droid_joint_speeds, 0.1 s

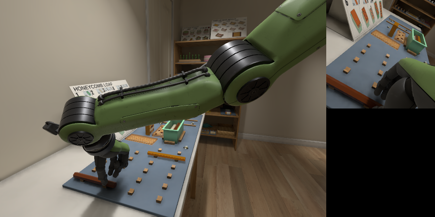R joints 24 37 48 -90 123, 402 -594 48, 12 -8 -99, -77 -63 -4, 20, tips 14 30 125, 23 64 126, 7 64 125, -10 41 66. Torso joints 834. Base. Camera 470 -207 330, -52 -82 -25, -85 53 -1

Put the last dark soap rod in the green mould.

[0.04, -0.04, -0.20, 0.19, 0.04, 0.80, 0.000, 0.000, 0.000, 0.000, 0.000, 0.000, 0.000, 0.000, 0.000, 0.000, 0.000, 0.000, 0.000, 0.000, 0.000, 0.00]
